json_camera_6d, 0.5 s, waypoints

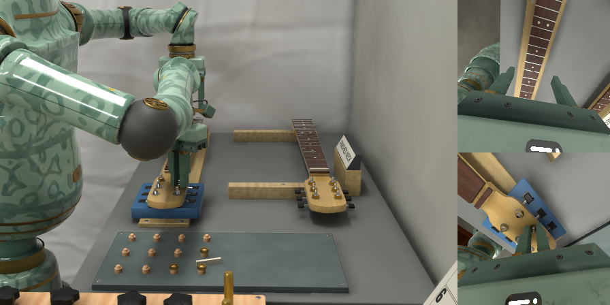R -101 58 1250, 0 96 29, 87 14 -48, 12. L -114 -120 1531, 1 96 29, 100 0 -3, 75. Base. Camera 469, -1 -96 -29
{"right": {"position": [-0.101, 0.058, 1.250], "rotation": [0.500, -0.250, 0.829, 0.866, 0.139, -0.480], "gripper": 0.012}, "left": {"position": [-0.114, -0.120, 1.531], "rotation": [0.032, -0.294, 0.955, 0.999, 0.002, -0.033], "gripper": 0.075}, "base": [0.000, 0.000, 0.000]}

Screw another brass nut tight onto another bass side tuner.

{"right": {"position": [-0.101, 0.057, 1.250], "rotation": [0.502, -0.252, 0.827, 0.865, 0.136, -0.484], "gripper": 0.027}, "left": {"position": [-0.114, -0.119, 1.531], "rotation": [0.033, -0.294, 0.955, 0.999, 0.002, -0.033], "gripper": 0.075}, "base": [0.000, 0.000, 0.000]}
